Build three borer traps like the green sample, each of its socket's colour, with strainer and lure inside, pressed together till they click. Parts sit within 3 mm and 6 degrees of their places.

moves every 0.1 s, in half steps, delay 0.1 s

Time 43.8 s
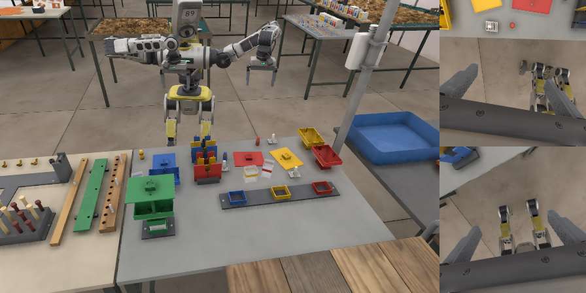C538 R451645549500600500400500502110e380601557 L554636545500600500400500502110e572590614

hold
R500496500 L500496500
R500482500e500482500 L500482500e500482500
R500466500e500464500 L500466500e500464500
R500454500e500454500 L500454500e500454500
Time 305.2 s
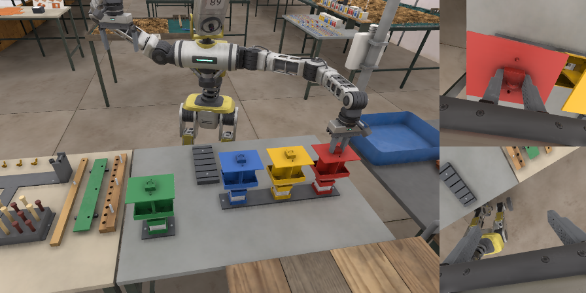C538 R407587510500600500401500511110e373566563 L620657446500600500401500484031e606605517

hold
hold
hold
L499500502502500501539
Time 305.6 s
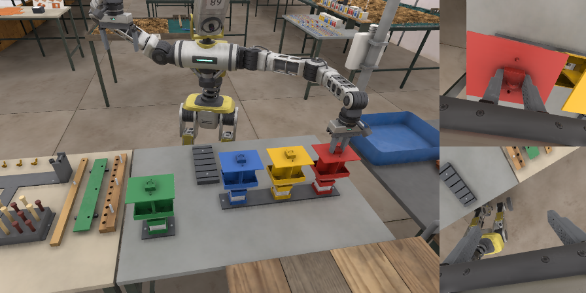C538 R407587510500600500401500511110e373566563 L620657446500600500401500484031e606605517

hold
L500500500
hold
hold
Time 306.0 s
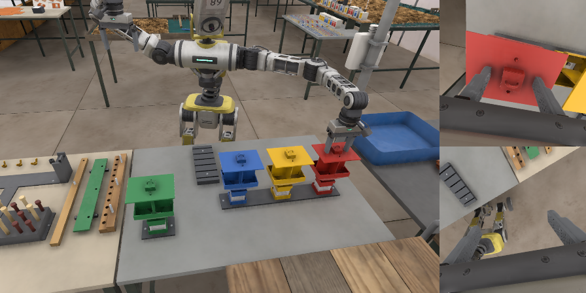C538 R408587510500600500401500511110e373566563 L620657446500600500401500484070e606604517

L500498500
hold
L500496500
L500486500
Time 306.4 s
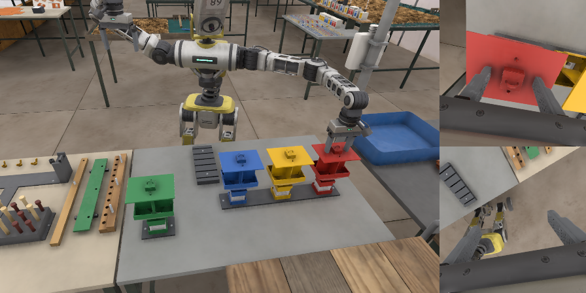C538 R408587510500600500401500511110e373566563 L620657446500600500401500484070e606604517

L500468500
L502448501
L500432503
L501428511
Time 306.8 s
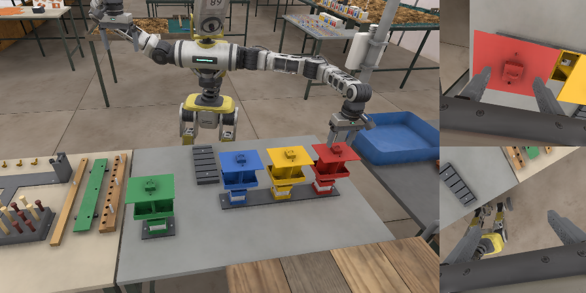C538 R408587510500600500401500511110e373566563 L620648446500600500401500484070e605602516

L503436525e508474519
L505450542
L506464558
L506476561
